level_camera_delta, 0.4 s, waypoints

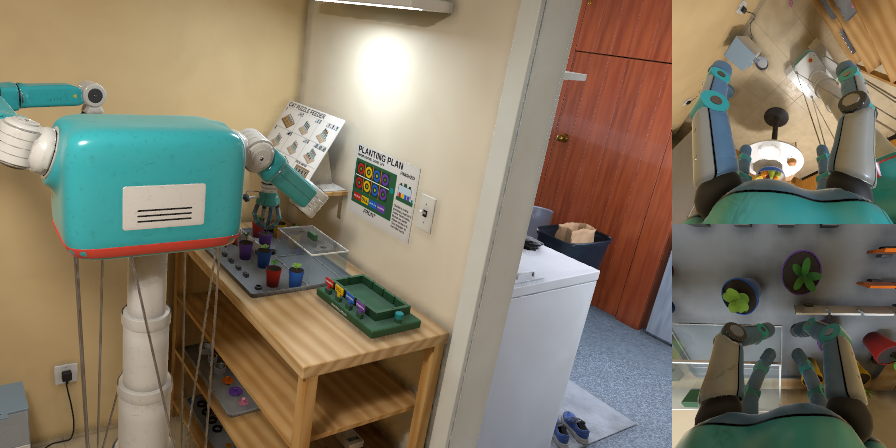R -165 734 2057, 0 100 -1, 21 1 98, 31, tips 0 -23 123, 23 0 123, 0 22 123, -23 0 123. L -672 506 1763, 0 100 0, 85 0 53, 126, tips 0 73 123, 73 0 123, 0 -73 123, -73 0 123. Base. Camera 872, 4 32 95, 99 -12 0

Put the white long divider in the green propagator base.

R499500501500500500500i501500500m500500500r500500500 L499501502 B568500500
